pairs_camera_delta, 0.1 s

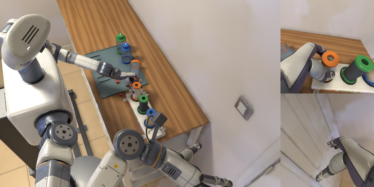R 180 180 616, 81 2 58, 43 66 -62, 96, tips 15 -12 123, 21 106 124, 4 106 125, -13 107 122, -28 104 102. L -21 -28 1446, 47 84 29, -73 55 -41, 43, tips 15 -16 125, 24 -73 125, 7 -75 126, -10 -43 56, -22 -42 51. Base. Camera 1269, 1 -59 -81

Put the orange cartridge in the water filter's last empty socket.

R: position x=+0 y=+0 z=+0 | L: position x=+0 y=+0 z=+0 grip=+7 thumb thumb_x=+0 thumb_y=+5 thumb_z=+0 index index_x=+0 index_y=-4 index_z=+0 middle middle_x=+0 middle_y=-4 middle_z=+0 ring ring_x=+0 ring_y=+0 ring_z=+0 little little_x=+1 little_y=+1 little_z=+1
